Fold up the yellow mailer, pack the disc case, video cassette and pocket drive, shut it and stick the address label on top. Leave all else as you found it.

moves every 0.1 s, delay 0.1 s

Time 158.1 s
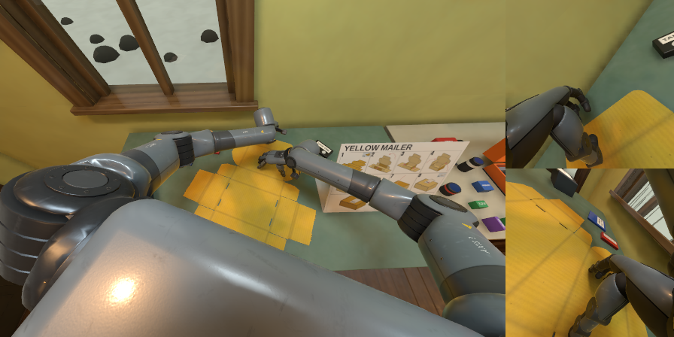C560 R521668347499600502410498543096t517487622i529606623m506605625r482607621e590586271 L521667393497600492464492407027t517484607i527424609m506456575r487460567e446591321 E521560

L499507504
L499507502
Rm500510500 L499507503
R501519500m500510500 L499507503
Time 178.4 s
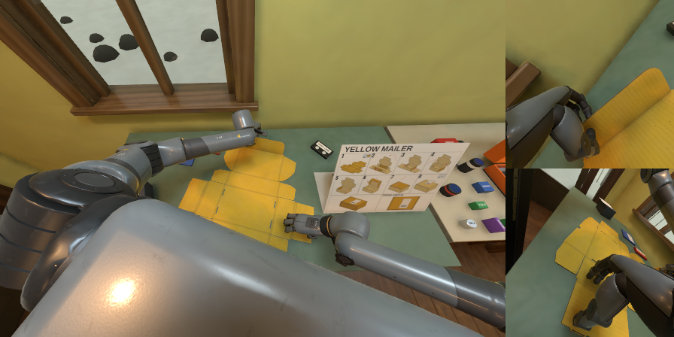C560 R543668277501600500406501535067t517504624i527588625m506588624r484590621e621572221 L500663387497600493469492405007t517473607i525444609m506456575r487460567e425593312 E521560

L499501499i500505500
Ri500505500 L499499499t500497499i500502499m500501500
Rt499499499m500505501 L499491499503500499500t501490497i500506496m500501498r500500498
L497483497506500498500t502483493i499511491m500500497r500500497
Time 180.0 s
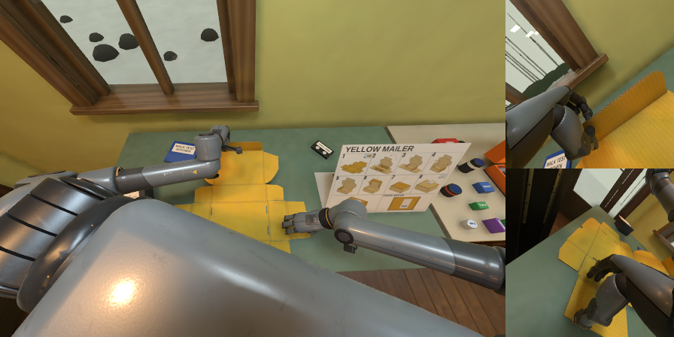C560 R544668279500600501400500504069t517507624i528590625m506596625r484590621e622566235 L469640361500598521501521402000t518468609i524453607m506455566r487459558e392584285 E521560

R507509498498497497500t500493499m500492501 L494496491502498501500
Rm500490501
Rt500501500m500488501 L501500500
Rt500502500m500487501
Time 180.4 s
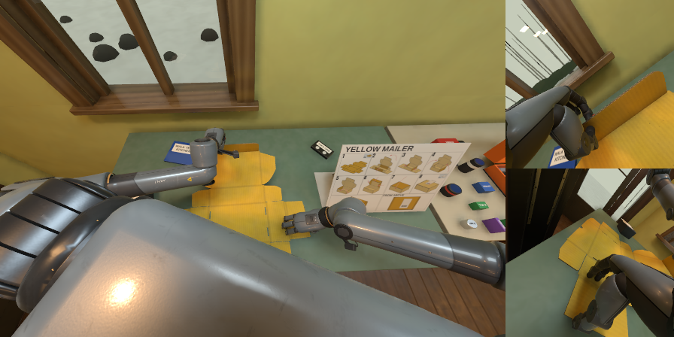C560 R544668279499600501400499500076t517501623i528590625m506597624r484590621e622566237 L466639358499597523505523403000t518468609i524453608m506455563r487458557e390583280 E521560

Rt500503501m500486501
R506508498m500485501 L501499501 B499500501
R507508499m500484501 L502499502 B498500502
R508508499m500483501 L503499503500501500500 B498500503
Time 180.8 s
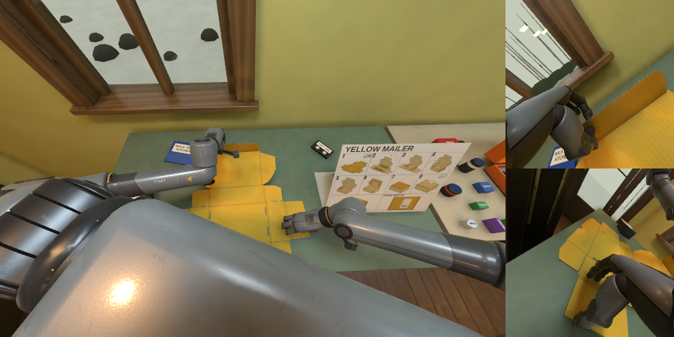C560 R544668279499600501400499500073t517503624i527590625m506595624r484590621e622566237 L467639358499597523504523403000t518468609i524453608m506455563r487458557e390583280 E521560

R509508500m500483500 L503500504 B497500504
R510508502m500482500 L504500505 B495500505
R510508503499501495500 L505500506500502501500 B494500506
R511508503m500484500 L507499507 B494500507
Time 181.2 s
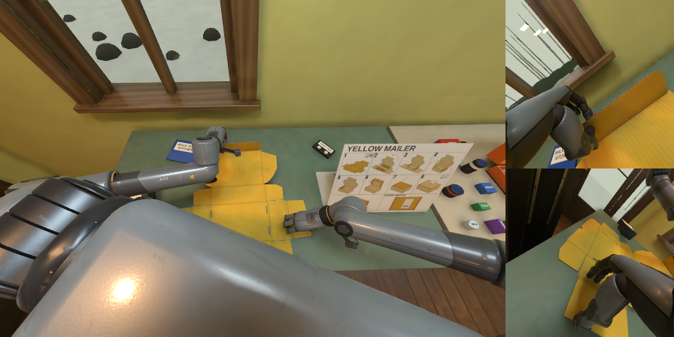C560 R545668280500600501400500500070t517503624i527590625m506590624r484590621e622566237 L468639359499597522504522403000t518468609i524453608m506455563r487458557e391584282 E521560

R512508504m500487500 L508499509500502500500 B493500508
R512509505498502497500 L509500510 B492500509
R512508506m500494501 L510500511500502500500e506502510 B491500509
R513508506499502496500m500498501 L512499512500503500500 B490500510
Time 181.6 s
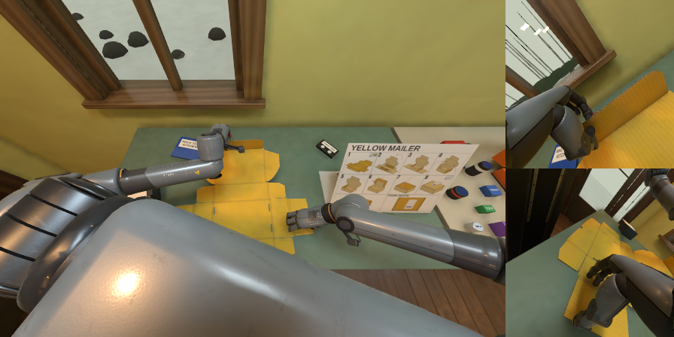C560 R547668282500600500400500501066t517503624i527590625m506582624r484590621e622565238 L472639363500598522503522403000t518468609i524453608m506455563r487458557e394586285 E521560

R513508507499503496500m500499501 L513500513501503500500 B489500511
R513508507499503497500m500501501 L514500514501503500500 B488500512
R514508508499503497500m500503501 L515499515500503500500 B487500512
R514508508499503497500m500504501 L516499515500504500500 B487500513
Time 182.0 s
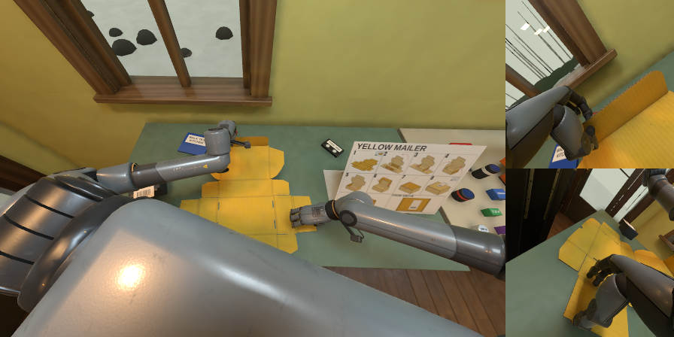C560 R551668286500600500400500504066t517504624i528590625m506583624r484590621e622564238 L478639369501597522500522403000t518468609i524453608m506455563r487458557e398589291 E521560

R514508509499503497500m500505501e499500504 L516499515 B486500514
R514508509499503497500m500506501e499499505 L517499516501503500500 B486500515
R514508508499503497500m500507501 L519500517501504500500 B485500515
R514508508499503497500m500507501 L521500517500504500500 B485500515
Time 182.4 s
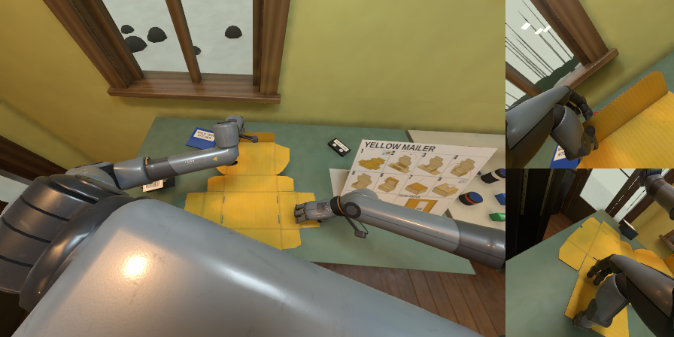C560 R556668290500600500400500508068t517504624i528591625m506585624r484590621e623563238 L485639375501597522496522403000t518468609i524452608m506455563r487458557e405592296 E521560

R515508507499504497500i500498501m500508502 L521499516500504500500 B484500515
R515508508499504497500i500497501m500509502 L522499516501504500500e516501516 B484500516
R515508508499503497500m500510502 L522500517501504500500 B484500516
R515508508499503497500m500511501 L522500517500504500500 B483500516
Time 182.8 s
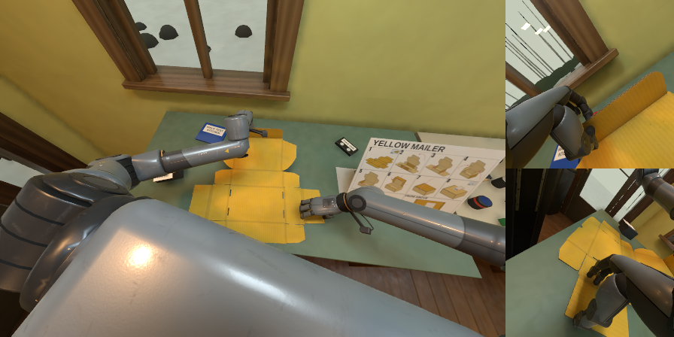C560 R561668294500600500401500513068t517504624i528592625m506585624r484590621e623562238 L495639382502597522492522403000t517468609i524452608m506455563r487458557e413594303 E521560

R515508508499503497500i500496500m500512501 L523500517500505500500 B483500517
R515508507499503497500i500495500m500513502 L523500516501505500500 B483500517
R515508507499504497500m500514501 L524500516501504500500 B483500517
R515508507499504497500 L525500516500504500500 B483500517
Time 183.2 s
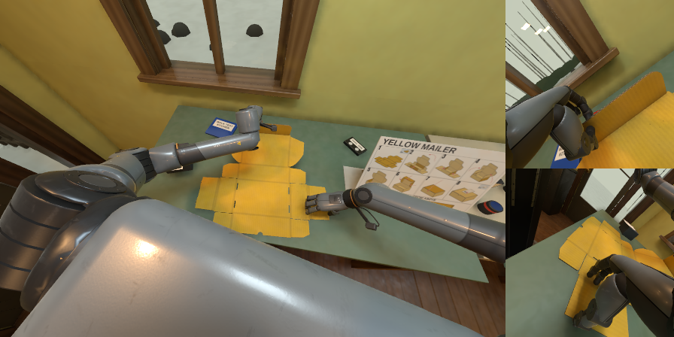C560 R568668297501600500402500517069t517504624i528592625m506586624r484590621e623562238 L505639389503597522487522403000t518468609i524452608m506455563r487458557e422594309 E521560

R515508506499503497500i499494500m500515501 L525500515500504500500 B484500517
R515508506498503497500m500516501 L525500515501504500500 B484500516
R515508506498504498500i499493500m500517501 L525500514501505499500 B483500516
R515508505499504498500m500517501 L525500513500505499500e520494511 B483500516
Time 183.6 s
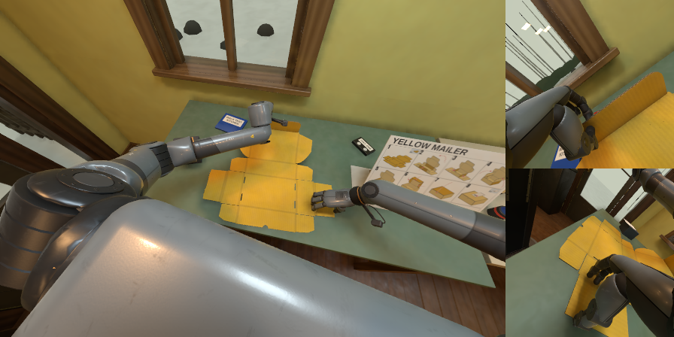C560 R574668300501600500403501523069t517504624i528591624m506587624r484590621e623562237 L516639395504597522482522404000t517468609i524452608m506455563r487458557e432594314 E521560

R514508504499503497500m500517501 L524500512500504500500e520493511 B484500516
R513508504498503497500m500517501 L523500512500504500500 B485500515
R513508504498503498500m500518501 L523501512500504500500 B486500515
R513508504498502498500 L523500511501504500500 B486500515
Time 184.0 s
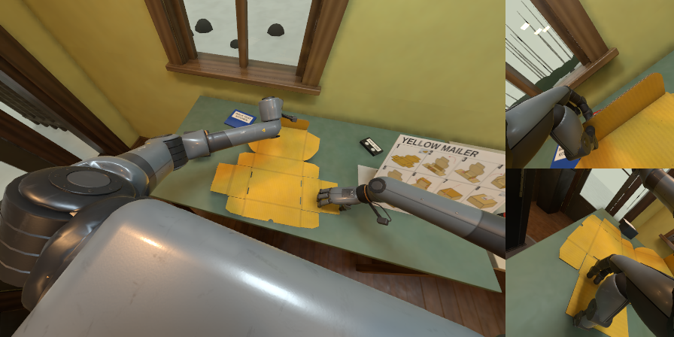C560 R581668303501600500404501528068t517504624i527589624m506588624r484590621e623562236 L527639400505598521477522405000t517468609i524452608m506455563r487458557e442592319 E521560

R512508503498502498500i500496501m500518501e499501505 L523500510501504500500 B486500514
R511509502498503498500i500498501e499500505 L522501509500504500500 B486500513
R511509501498503498500i500499501 L522501508500504500500 B487500513
R510509500498502498500m500515500 L521501507500503500500 B488500512
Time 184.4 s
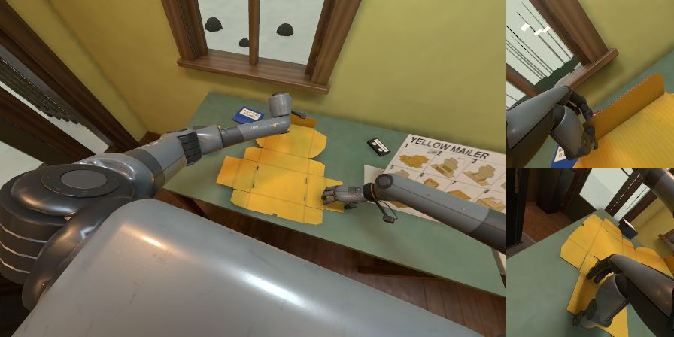C560 R586668305501600500405501532069t517504624i527587625m506591625r484590621e624561236 L536638404506597521473522406000t517468609i524452608m506455563r487458557e452590321 E521560

R509509500498502498500i500499500 L519501507500503500500i499516486r500499499 B489500511
R508509499498502498500i500499500m500514500 L519501506500504500500 B490500510
R508509499498502498500i500500499m500513500 L518501505 B491500509
R507509498i500501500 L517501504500503500500 B492500508
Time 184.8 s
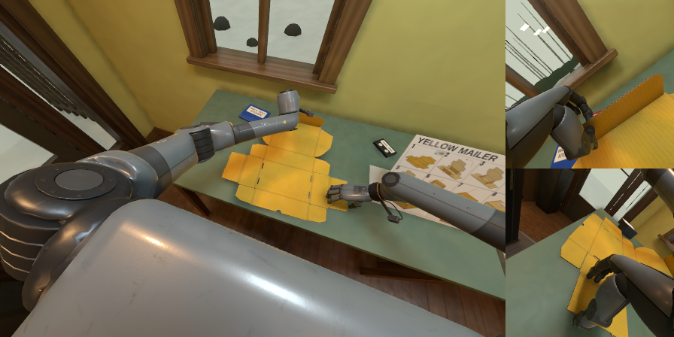C560 R591668306501600501406501535070t517504624i527588625m506592625r484590621e624561235 L545639407507598521470522407000t517468609i524452608m506455563r486457556e462587322 E521560

R506509498498501498500m500512500 L515501503500503500500 B493500507
R505508497497502498500m500510500 L514501503500503500500 B493500506
R504508497m500509501 L512501502 B494500505
R503508496497501498500m500507501 L511501501500502499500 B495500504
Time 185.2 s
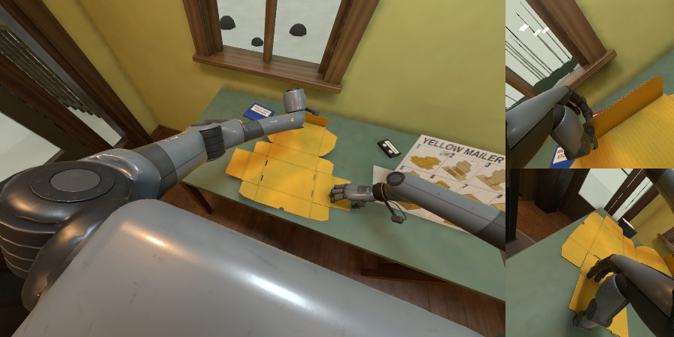C560 R595668306501600501408501538072t517504624i527590625m506595624r484590621e624561234 L551639409507598521467522408000t517468609i524452608m506455563r486457556e469585321 E521560

R502508495m500506501 L510501500500502500500 B496500503
R502508495m500505501 L508501499500502500500 B498500502
R502508494497500499500 L507501499500502500500 B499500501
R501508493i500499500m500503502 L506502499500502500500
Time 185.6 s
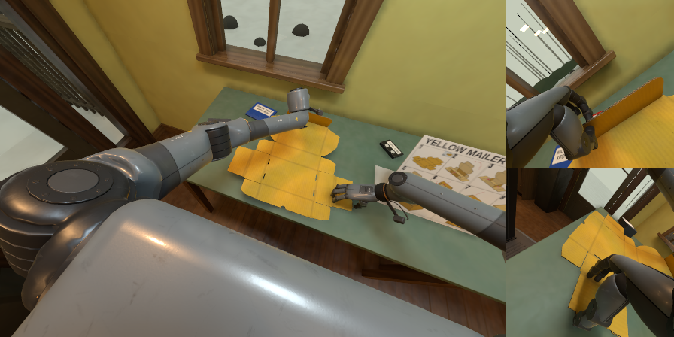C560 R596668306501600501408501540073t517504624i528590625m506595624r484590621e624561233 L555638409508597521466523409000t517467609i524452608m506455563r486457556e473584320 E521560

Rm500502502 L504501498
R501508493m500500502 L504501497
Rm500499502
Rm500498501 Lt503480489
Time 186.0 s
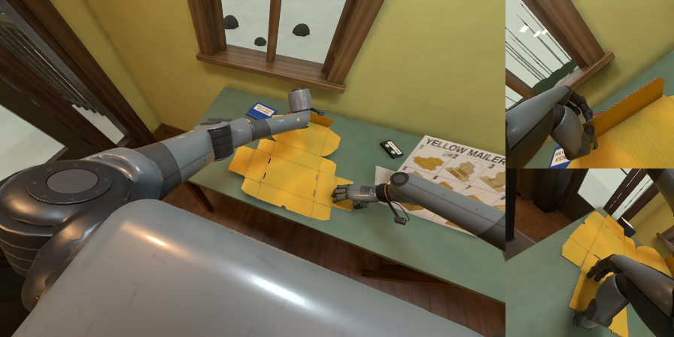C560 R597668306501600501408501540073t517504624i527590625m506596625r484590621e624561233 L556638409508597521466523409000t517467609i524452608m506455563r486457556e475583320 E521560

Rm500496501 L502501498
Rm500495501
Rm500494501 L501501498
Rm500493501
Ri500501500m500492501
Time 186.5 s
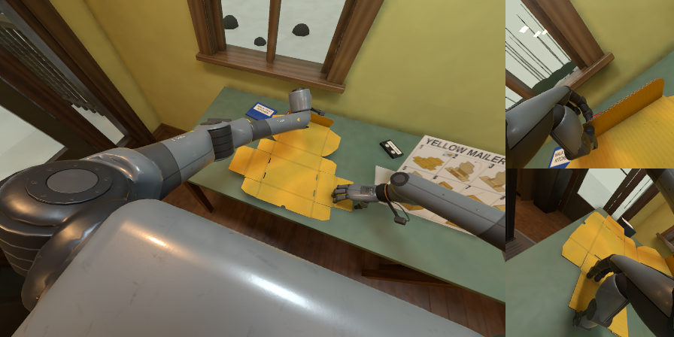C560 R597668305501600501408501540072t517504624i527589625m506596625r484590621e624561233 L556638408508597521466523409000t517467609i524452608m506455563r486457556e475583319 E521560

R501501500500500500500m500491501 L499498499501500500500
R501502499500501500500m500490501 L494492496503499499500
R501504498499502499500m500492500 L488485491505500498500
R500504492 L489478481508507497500
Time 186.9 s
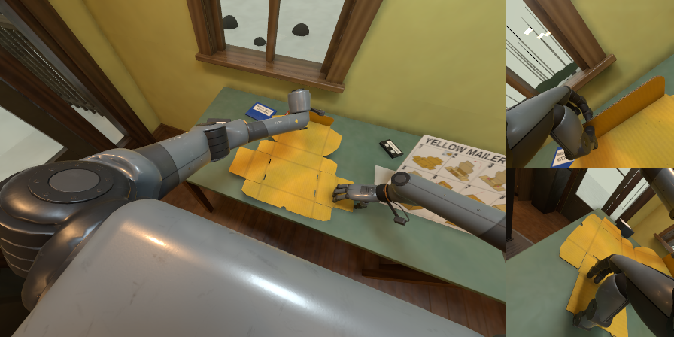C560 R596668306499600502409499541070t517504624i528590625m506591625r484590621e623562232 L554636407509596525467526409000t517467609i524452608m506455563r486457556e471584320 E521560

R499504488499502498500m500493499 L491474472510514496500
R499505485498502499500 L492474466511517495500
R500505483498502499500 L493476463511518494500e450508494
R502505484 L491478459511519493500e449506490
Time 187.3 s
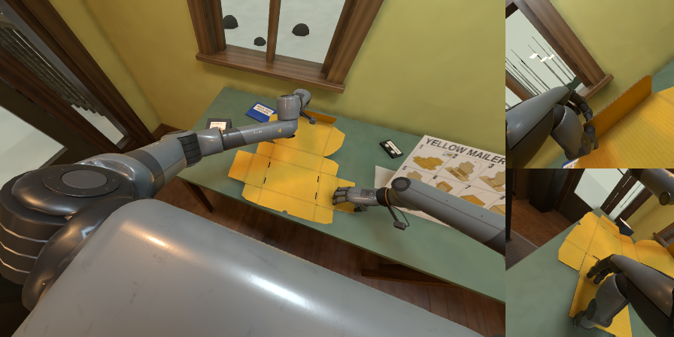C560 R596668302500600502410499543069t517504624i528590625m506588624r484590621e625560230 L551624395522590537454543422000t518468609i524451609m506455563r486457556e452591319 E521560

R502505484m500498501 L488479455510520492500i499518483e449507484
R501505484 L485481451510521491500e450507479
R500504484i500499500m500499501 L483484447509521490500
R500504484m500500501 L481488444508522490500
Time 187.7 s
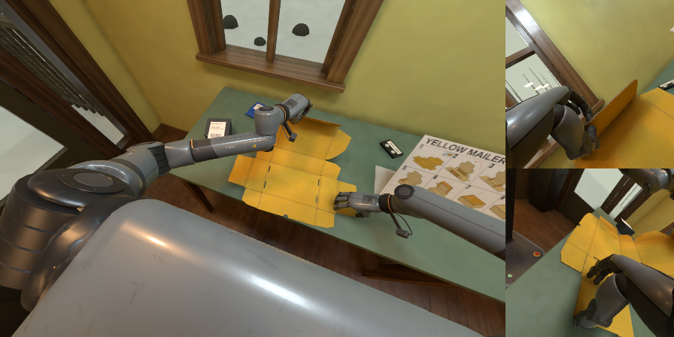C560 R595668297500600502410499544068t517504624i528590625m506587624r484590621e625558226 L546615375544580541442560446000t520468610i524450610m506455563r486457556e430594312 E521560

R500504486m500501501 L480492441508524489500
R500504486m500502501 L479498438507525488500t498479489
R500504486m500502501 L478504437506525487500
R500504485m500501501 L478512437505524488500
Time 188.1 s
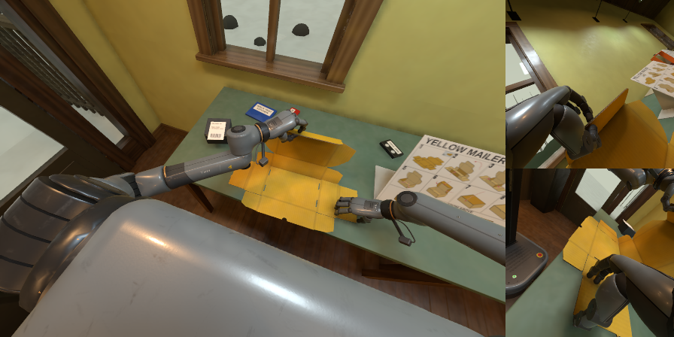C560 R595668292500600502410499544069t517504624i528590625m506589625r484590621e625557222 L538611348569565531440576474000t521469610i524450609m506455563r486457556e413601292 E521560

R500504485 L479517438504522489500
R500504485 L480522440506521491500
R500504486 L480528442508519492500
R501504486 L481533444509518492500t500478487i499517487
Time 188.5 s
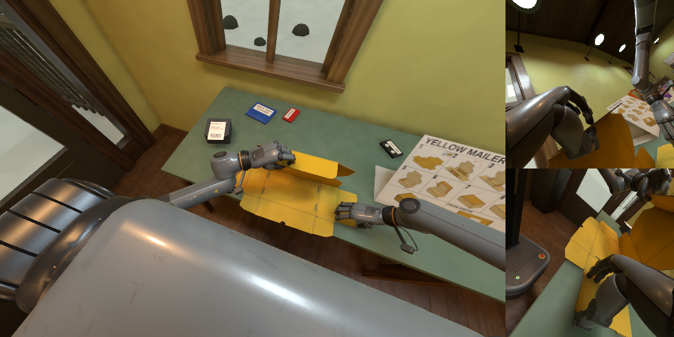C560 R594668287500600502410499544071t517504624i527590625m506593625r484590621e626555219 L529617320585551512449586498000t518470610i524452606m506455563r486457556e407606268 E521560

R500504486m500495500 L482537448510518492500t502478487i499514490
R501504490 L485541457509518493500
Rm500494500 L488543466508517495500
L490540475507515497500i499513493
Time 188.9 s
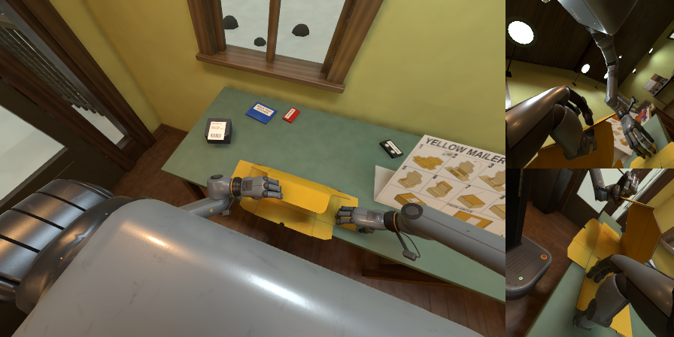C560 R594668283500600502410499544071t517504624i527590625m506592625r484590621e626554217 L522633298592539496463590521000t515469610i524454604m506455563r486457556e406606260 E521560

L493535481505512500500
Rm500495500 L496525488503508501500
L499514494t506477486i499512492
Ri500501500m500496500 L500506497500502502500
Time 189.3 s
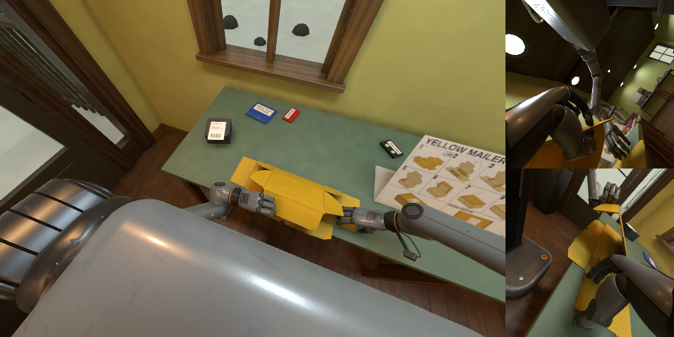C560 R594668283500600502410499544070t517504624i527589625m506590625r484590621e626554217 L519645291592538486468589532000t514469610i524455604m506455563r486457556e409607263 E521560

hold
Rm500496500
Li499511493
R501500500500500500500 L502501500
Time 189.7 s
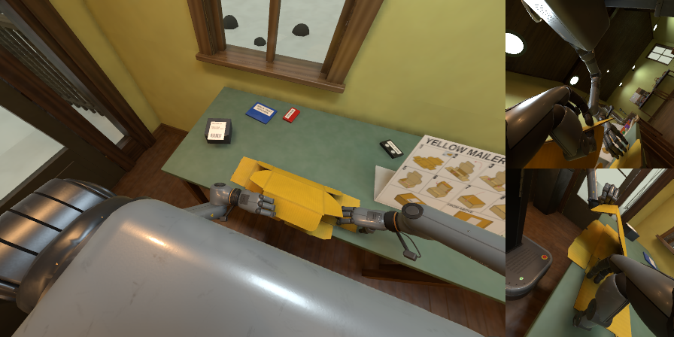C560 R594668283500600502410499544069t517504624i527589625m506590625r484590621e626554217 L518646290591538485468589532000t514469610i524455604m506455563r486457556e409607264 E521560

Ri500502500
Ri500501500m500499500
Rm500502500
Ri500499500 Lt507477485i499511494
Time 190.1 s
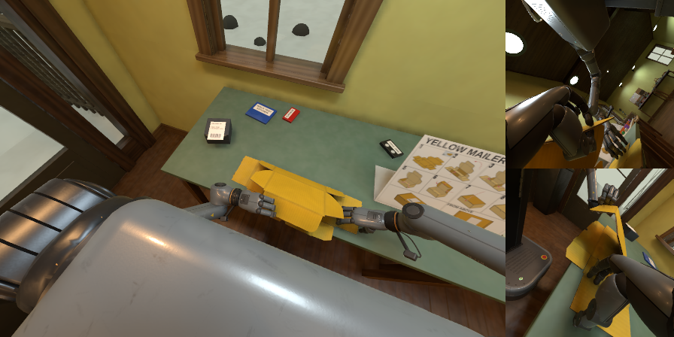C560 R594668283500600502410499544069t517504624i528591625m506587624r484590621e625554217 L518646290591539484468589532000t514469610i524455604m506455563r486457556e408607264 E521560

Rt500495500i500504500m500508500r500505500 Lt504485492i499507497
Rt500489500i501510500m500516500r499511500 L500500500t501497499i500501499
Rt500485498i501512500m500522499r499512500 L500499500t500501500i500499500
Ri501508499m500521498r499512500 L500498500t500501500i500499501
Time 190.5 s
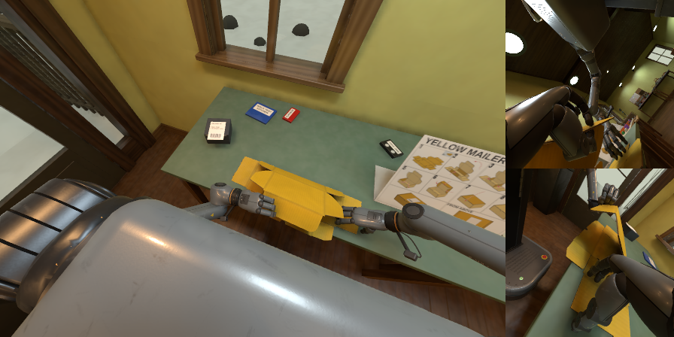C560 R594668283500600502410499544086t517496624i528598625m506598625r483598621e625553217 L518646290591539484468589532000t514470611i524455604m506455563r486457556e408607264 E521560

Rt500494498i501506499m500512499 L499497500t500502499i500498501
Rm500500501 L497496499t500502499i500498501
Rm500495501 L489498497500499500500t501505498i501489502m500501503r500502502
L472503494498497501500t502508499i502479502m500501507r500501505
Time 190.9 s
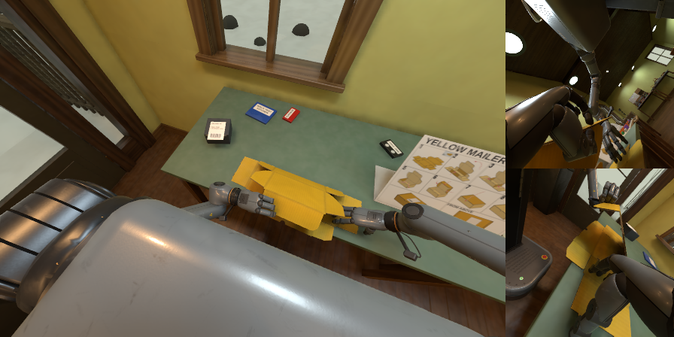C560 R594668283500600502410499544096t517488622i529606623m506611624r482607621e625553217 L517644290591539484467589532003t514473610i524452606m506455563r486457556e407607264 E521560

L468508491495491503500t502511498i502476502m500502508r500502508
R499497500499500499500m500499500 L486513491491481505500t502513502i502480501m500501507r500502508
R500494500 L506518494488474507500t501508501i501490501m500500505r500501506
R501489500 L517524497486473509500t501502499
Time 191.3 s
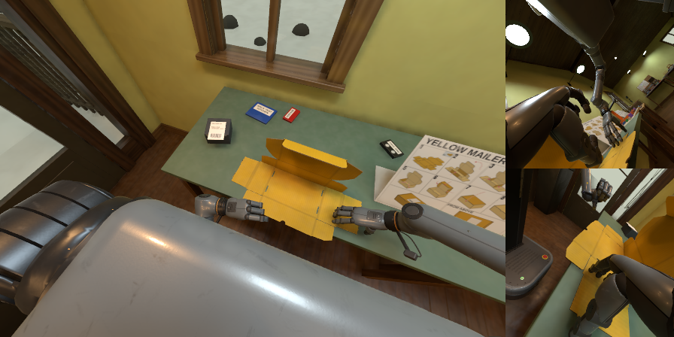C560 R594667283501600501410500544096t516487622i529606623m506608624r482607621e626553217 L509649286590544499457589516028t517486609i526426608m506457572r487460565e401602252 E521560

R501486500 L518529500488477508500t501497498i500499501r500500501
R500485500 L512532503493486504500
R494487506 L505527504m500500501
R482492520500501500500 L501514503
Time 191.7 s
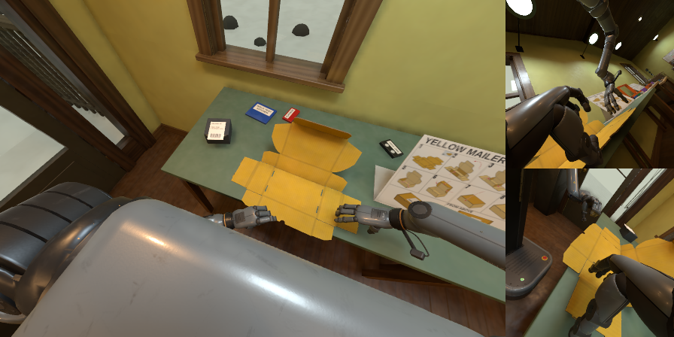C560 R594661283501600501410500544096t517487622i529606623m506607624r482607621e625549215 L514662288584552516449585490028t517484608i527424609m506456574r487460567e409605236 E521560

R470497532500502501500 L500504502
R464499538e499515531
R462498540500502501500
R461498541
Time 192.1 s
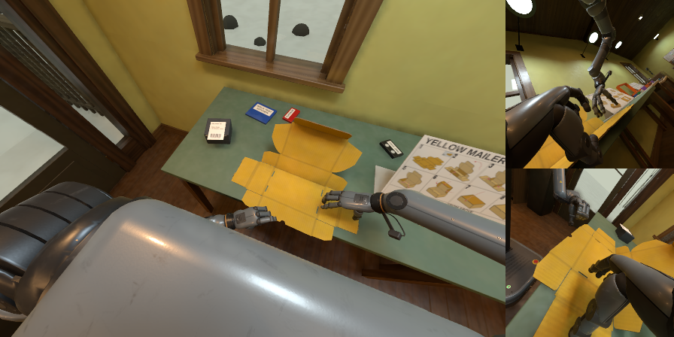C560 R581660298500600500411500546096t517487622i529606623m506607624r482607621e626553223 L515665288584553516448585490027t518484608i527424609m506457575r487460567e412606237 E521560

R461500539501502501500
R463505536
R467510530e488519532
R473513522e488516527
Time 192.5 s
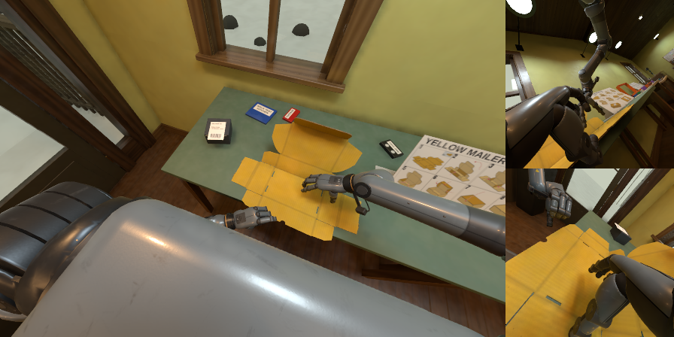C560 R564661314499600500412499548096t517487622i529606623m506607624r482607621e622561239 L515664288584553516448585490027t518484608i527424609m506457575r487460567e412606237 E521560

R481512514
R491506506
hold
hold
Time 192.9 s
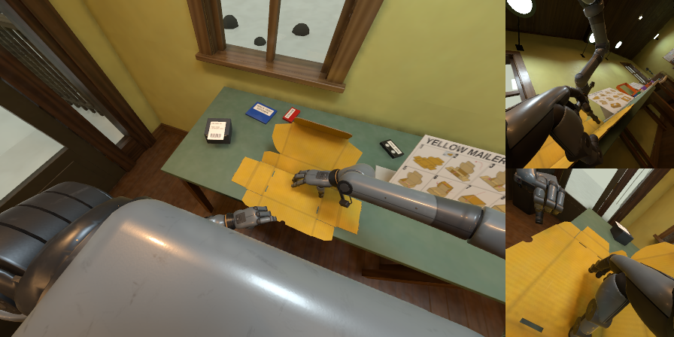C560 R558665320499600501412499548096t517487622i529606623m506607624r482607621e618566247 L515664288584553516448585490027t518484608i527424609m506457575r487460567e412606237 E521560

hold
hold
L500499500
hold
hold
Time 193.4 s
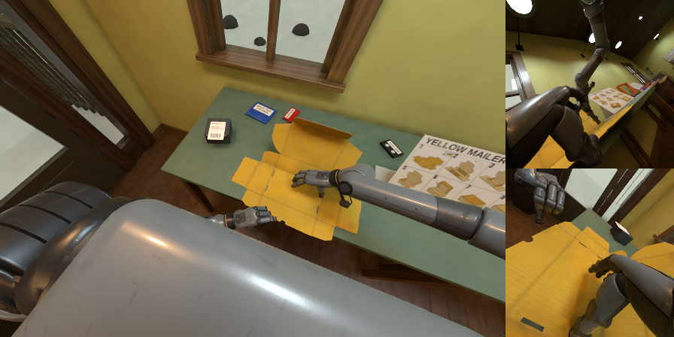C560 R558665319499600501412498548096t517487622i529606623m506607624r482607621e618567247 L515664288584553516448585490027t518484608i527424609m506457575r487460567e412606237 E521560

hold
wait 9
R500502500
R500505500
R500506500
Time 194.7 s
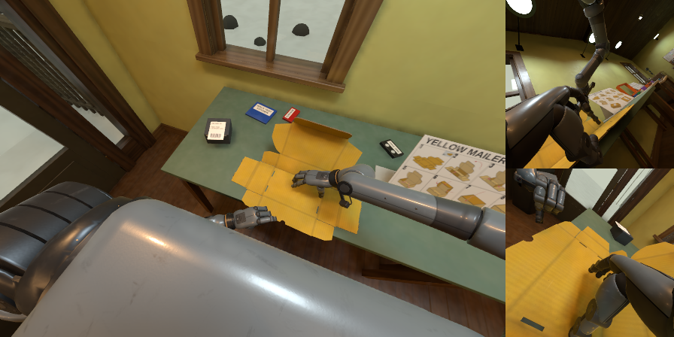C560 R558665320499600501412498548096t517487622i529606623m506607624r482607621e618567247 L515664288584553516448585490027t518484608i527424609m506457575r487460567e412606237 E521560

R500507500
R500507500
R500506500
R500506500
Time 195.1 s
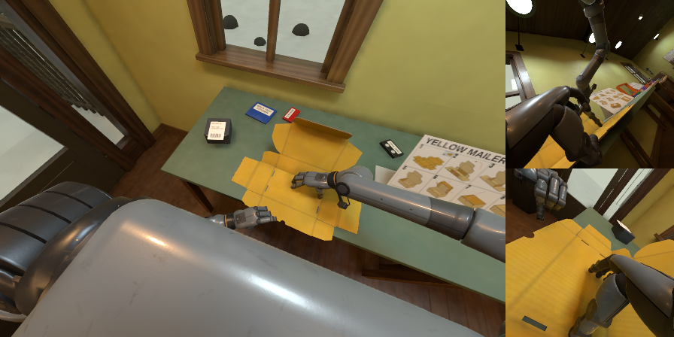C560 R557668319499600501412498548096t517487622i529606623m506607624r482607621e617569247 L515664288584553516448585490027t518484608i527424609m506457575r487460567e412606237 E521560

R500508500
R501509500m500500501
hold
Rt501502501
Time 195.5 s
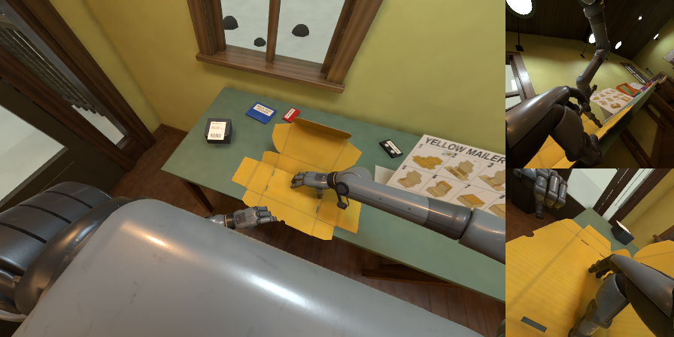C560 R557669320498600503412497548096t516486621i529606623m506606624r482607621e617570248 L515664288584553516448585490027t518484608i527424609m506457575r487460567e412606238 E521560

R501509500498501499500
Rm500501502
R502509499t501503501m500502502
R502510499
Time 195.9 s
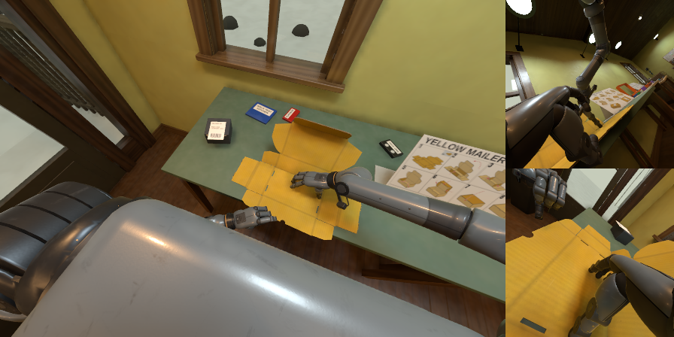C560 R557669321498600503412497548096t516486621i529606623m506606624r482607621e617570248 L515664288584553516448585490027t518484608i527424609m506457575r487460567e412606238 E521560

R502513500m500503501
R501515500t501503501
R502516500
R502517499 L501501503
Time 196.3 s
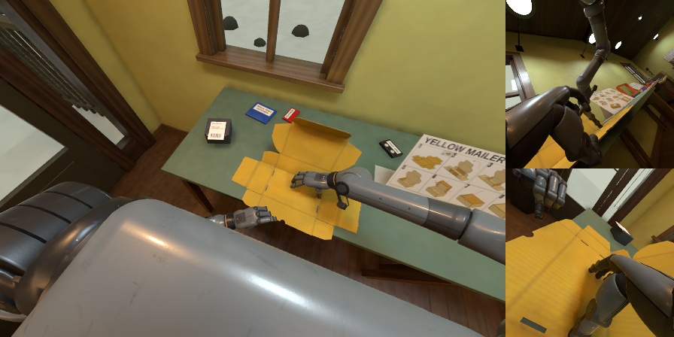C560 R557669321497600504412496548096t517485621i529606623m506605625r482607621e617570249 L515664288584552516448585490027t518484608i527424609m506457575r487460567e412606238 E521560

Rt502505501m500504500
Rm500505500
Rt502506502
Rt502507502m500505501
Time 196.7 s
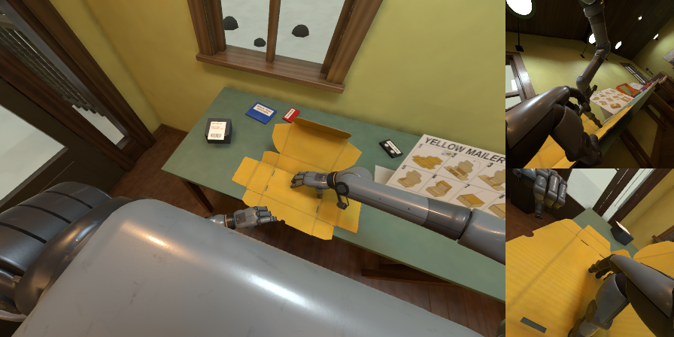C560 R558669321498600503412496548096t517485621i529606623m506606624r482607621e617570249 L515664289584552516448585490027t518484608i527424609m506457575r487460567e412606238 E521560

Rt502507502
Rt502508502m500505501
Rt502509502m500505501
R501517500 L501502503
L504515508
Rt502506501 L507528514499501501500
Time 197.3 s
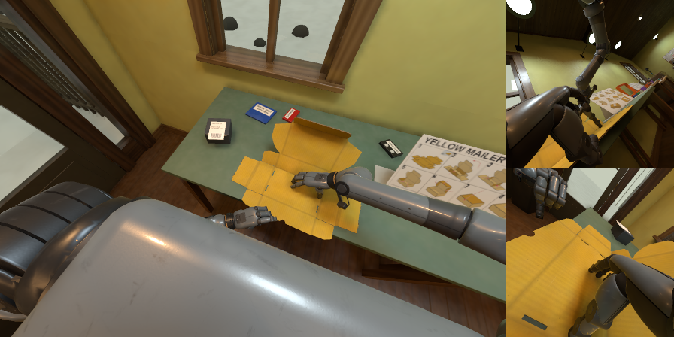C560 R558669321498600503412497548096t517487622i529606623m506608624r482607621e617570249 L515665289584553516448585490027t518484608i527424609m506457575r487460567e412607238 E521560

Rt501504501 L510523522
L511510526500501500500
Rt501505501 L508498520
L505490512
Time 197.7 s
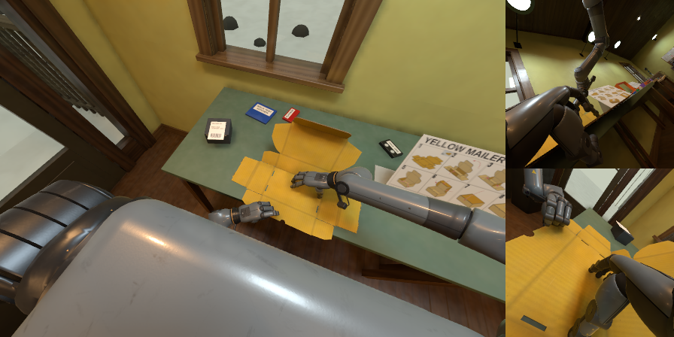C560 R558669321498600503412496548096t517486621i529606623m506607625r482607621e617570249 L519672297584552515448585491027t518484608i527424609m506457575r487460567e418612246 E521560

L502486507
L501486505499499501500
L503485506499496503500
L505483509498492507500t499499499
